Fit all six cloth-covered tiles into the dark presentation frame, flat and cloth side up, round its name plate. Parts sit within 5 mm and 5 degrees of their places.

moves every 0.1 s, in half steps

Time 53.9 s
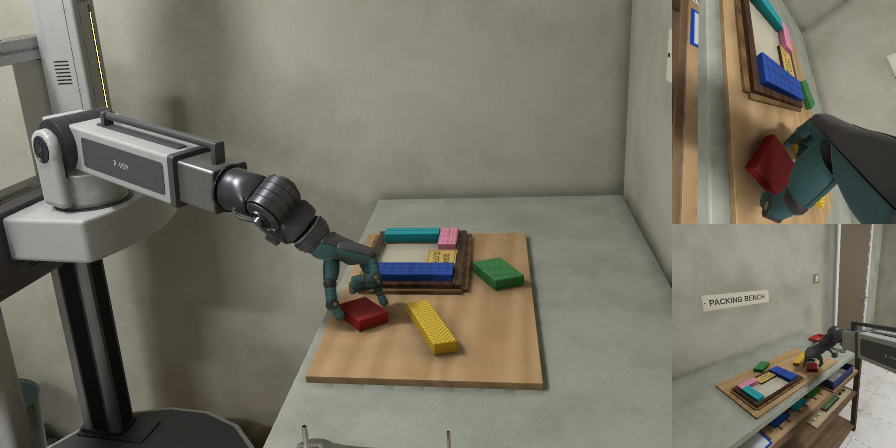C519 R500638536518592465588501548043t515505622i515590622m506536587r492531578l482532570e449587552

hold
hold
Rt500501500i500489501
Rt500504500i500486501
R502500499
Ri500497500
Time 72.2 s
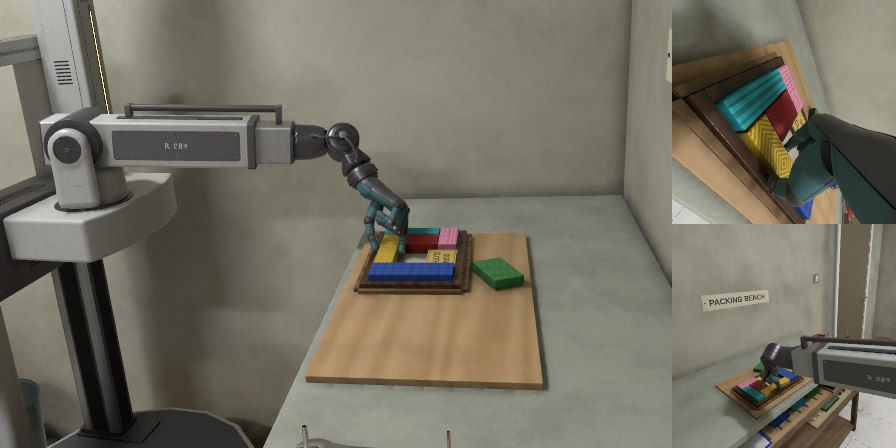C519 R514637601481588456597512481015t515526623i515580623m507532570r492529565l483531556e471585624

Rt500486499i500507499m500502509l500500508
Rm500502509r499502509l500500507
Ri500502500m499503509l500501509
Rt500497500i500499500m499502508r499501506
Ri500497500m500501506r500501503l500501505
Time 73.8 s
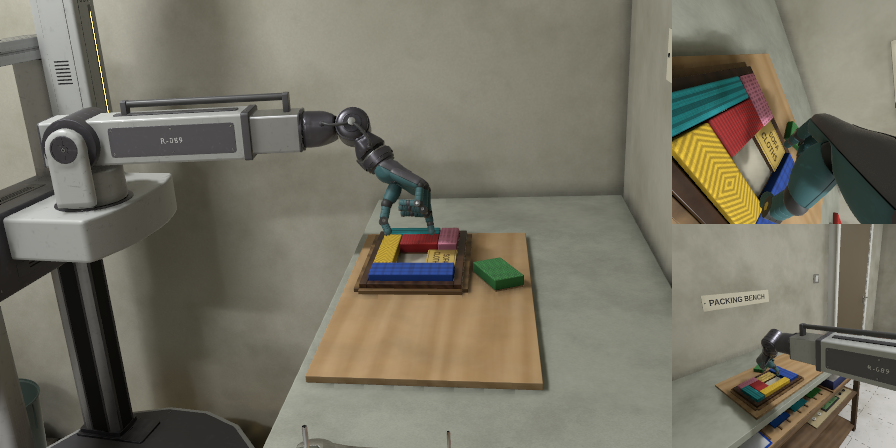C519 R529626591493589454600505494043t515505622i515590622m506536587r491532578l482532570e477577616

R587500439499478496500
R586500437500478497500
R586500437500476497500
R589500438502476496500
R586502440500478494500
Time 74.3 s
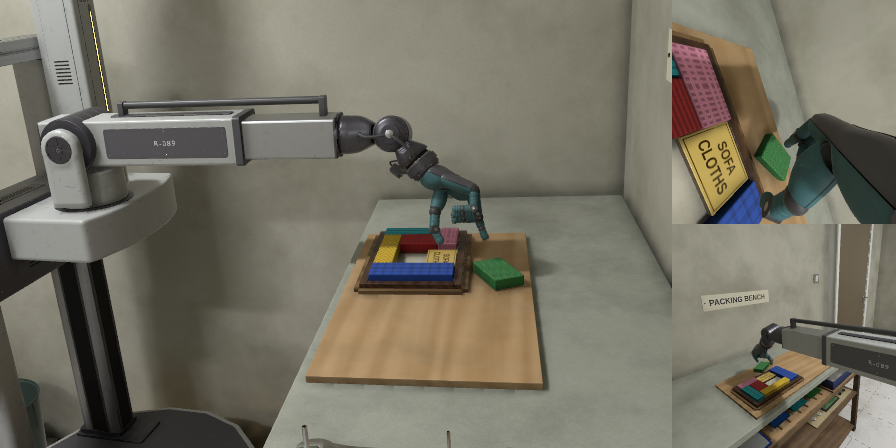C519 R552625576504589454599503515043t515505622i515590622m506536587r491532578l482532570e496577598

R578510444499480496500
R566518451500482497500
R542528469500488497500
R517532486
R502522496
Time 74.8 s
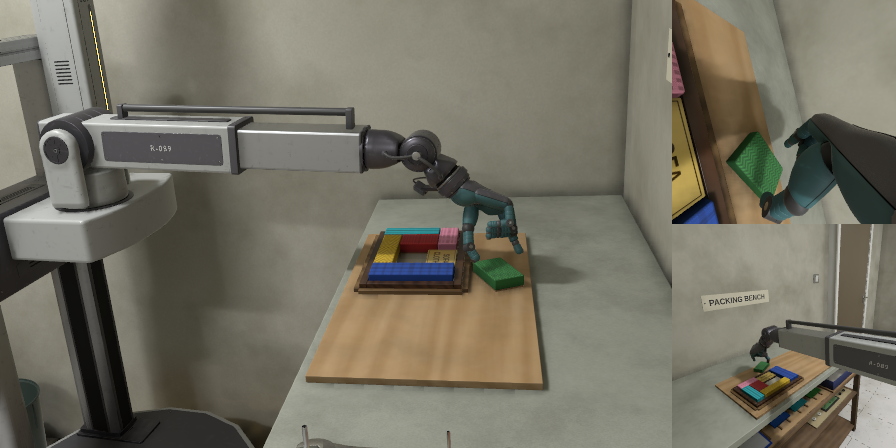C519 R563631568511588455597501525043t515505622i515590622m506536587r491532578l482532570e507582586

hold
R500502500
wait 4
R500500500
hold
hold
hold
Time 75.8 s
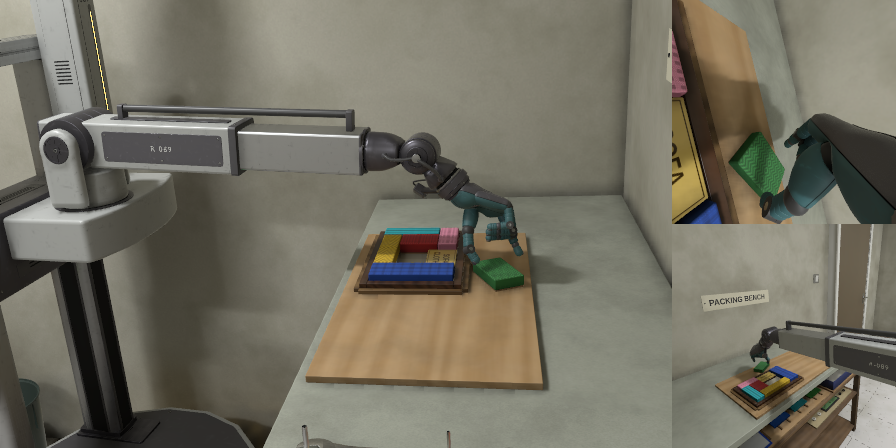C519 R563632568511588454597501525043t515505622i515590622m506536587r491532578l482532570e507583586

R499514498
R499528498501500502500
R500536497
R502532499
R502520499
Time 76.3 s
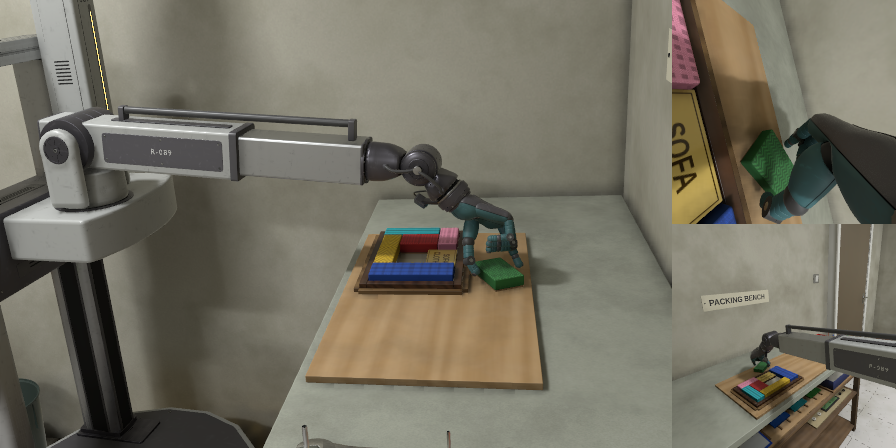C519 R563638568510589455597501525043t515505622i515590622m506536587r491532578l482532570e508589586

hold
R499500498
Rt500501500i500498500
Rt500504500i500495501
hold
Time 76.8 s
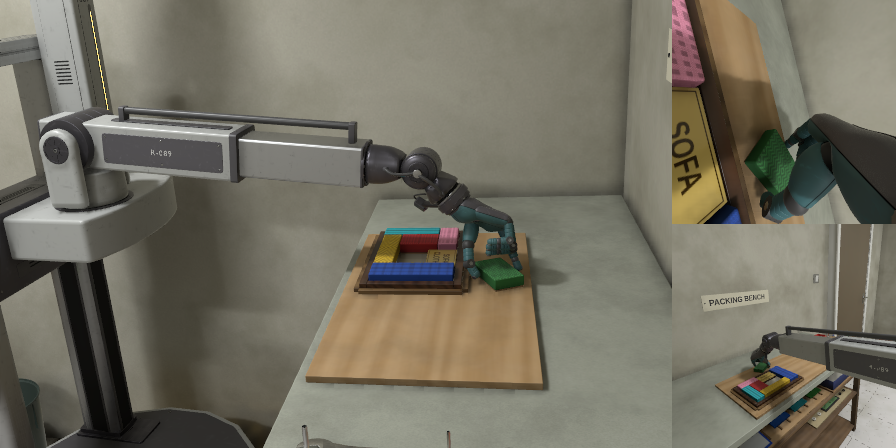C519 R563639568510589455597501525041t515506622i515588622m506536587r491532578l482532570e507589586

hold
Rt500502500i500496500
Ri500495500
Rt500501500i500495500
Rt500502500i500493500
Rt500503500i500493500
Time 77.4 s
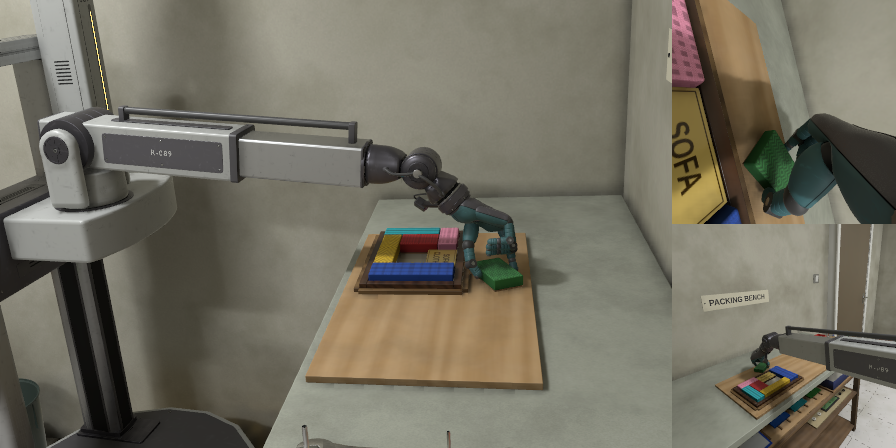C519 R563639568510589455597501525033t515510622i515580623m506536587r491532578l482532570e507589586

Rt500501500i500498500
Rt500508500i500491500m500500499r500499498l501500499
Rt501516498i501483499m500498496r500499496l501499497
Rt501522496i502476497l502499496
Rt502522496m500498496r500499496l502499496
Rm500498496r500499496l502500496
Rm500498496r500499496l501499496
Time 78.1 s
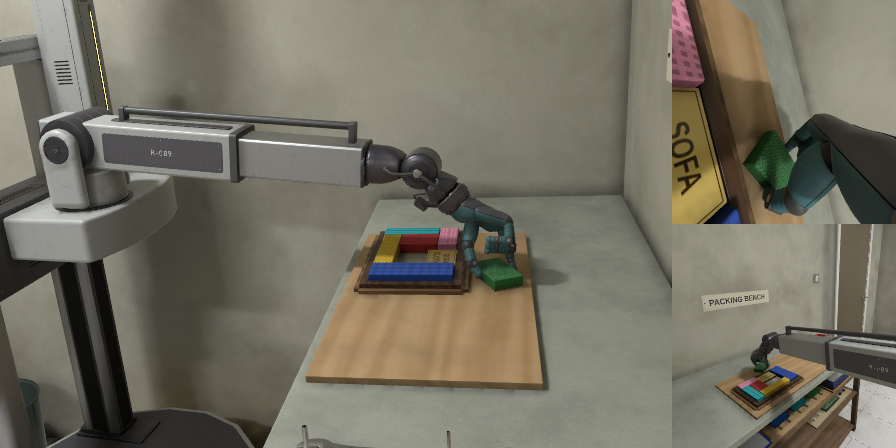C519 R563639568510589455597501525029t515512622i515578623m506534582r492530574l483531565e507589586

Rm500499496r500499496l501499496
Rm500499496r500499496l501499496
Rm500499496r500499496
Rm500499496r500499496
R502498499t501521496m500499496r500499496l500501499
R502482499
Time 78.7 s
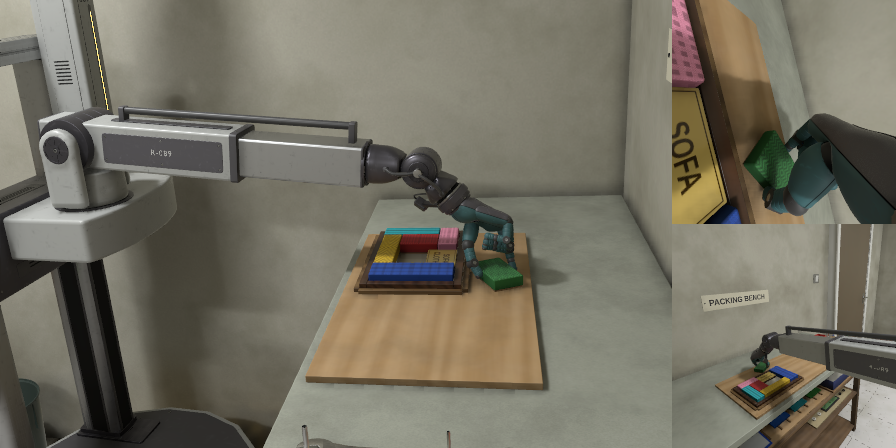C519 R563639568510589455597501525028t515512622i515578623m507531574r492529568l484530559e508589586

R497460500500502500500m500500497r500500496l500501499
R482442510500506503500
R464434523500512506500
R440454541498522510500m500501498r500500497l500501499
R422478553498530513500
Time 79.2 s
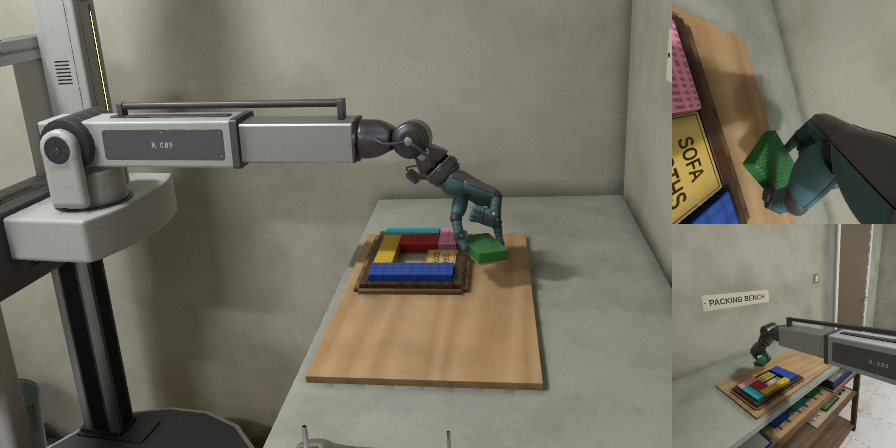C519 R556626572503589454599505516028t515512622i515578623m507532571r492529566l483531557e503578593

R411492560497534515500
R410498561499534517500
R413502558500534516500
R421506552502530514500
R439512539502524512500
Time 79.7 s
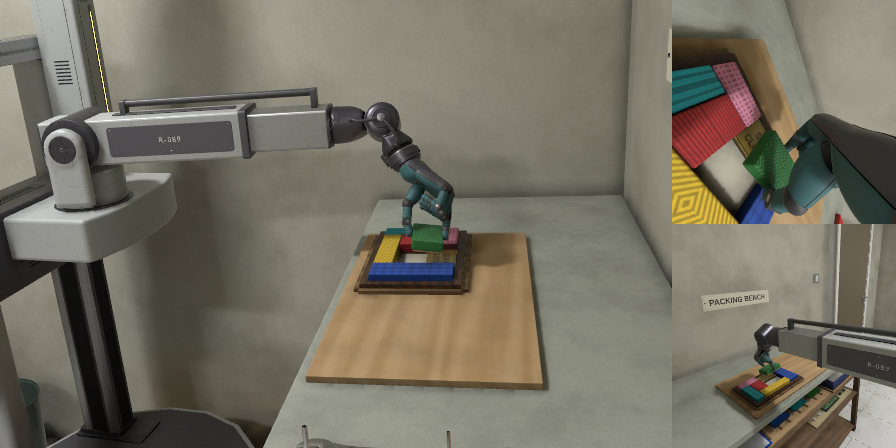C519 R533626587479587456598517488028t515512622i515578623m507532570r492528564l483531556e491575611

R463516524502514509500
R482514510
R494506502500502503500
hold
R502500499
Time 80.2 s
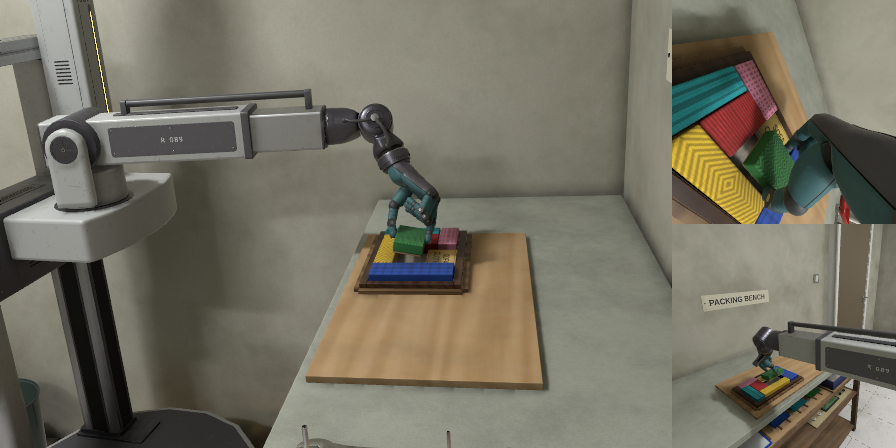C519 R527628591473586457596521481028t515512622i515578623m507532570r492528564l483531556e488576615

hold
hold
R502506499504498502500
R503514500
R503520500504498502500
